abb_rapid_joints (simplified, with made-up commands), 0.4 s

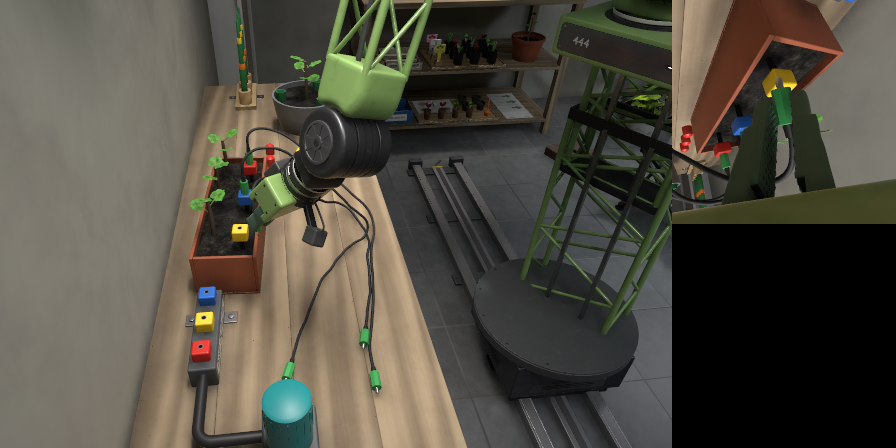R joints -2 60 100 92 -37 -14, 944 -111 146, 27 -59 -76, 96 20 19, 13. Torso joints 883. Base. Camera 1237 485 646, -48 -63 -61, -80 60 0
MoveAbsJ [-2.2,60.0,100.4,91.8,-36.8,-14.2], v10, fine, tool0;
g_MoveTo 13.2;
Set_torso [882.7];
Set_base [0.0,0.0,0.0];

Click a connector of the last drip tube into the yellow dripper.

MoveAbsJ [-2.6,62.9,98.1,88.4,-50.6,-20.1], v100, fine, tool0;
g_MoveTo 0.0;
